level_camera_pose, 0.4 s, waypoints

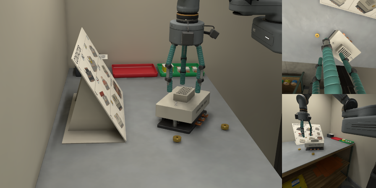R 136 422 1173, -1 100 -1, -84 0 54, 82. Base. Camera 1427, 0 36 93, 100 -1 0
R534606543499600499416500554082 B500500500

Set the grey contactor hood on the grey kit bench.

R539607562500600500480500598082
